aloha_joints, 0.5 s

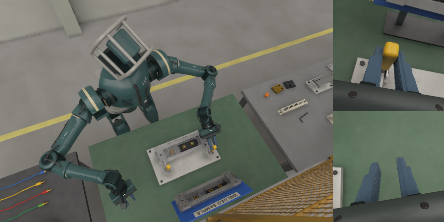R joints 83 64 -76 105 -107 79 40, 531 -324 1015, 42 0 -91, 1 -100 1, 25. L joints 61 54 -64 113 -142 57 48, 583 197 1002, 78 -20 -59, -26 -97 0, 18. Torso joints 403. Base. Camera 655 -239 2067, -34 30 -89, 61 79 3
[1.059, 0.938, -1.114, 1.965, -2.486, 1.000, 0.833, 0.16, 1.450, 1.122, -1.333, 1.832, -1.873, 1.377, 0.700, 0.23, 0.403, 0.000, 0.000, 0.000]

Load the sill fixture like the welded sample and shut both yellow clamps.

[1.061, 0.928, -1.117, 1.954, -2.486, 1.007, 0.825, 0.29, 1.450, 1.121, -1.333, 1.830, -1.873, 1.377, 0.700, 0.23, 0.403, 0.000, 0.000, 0.001]
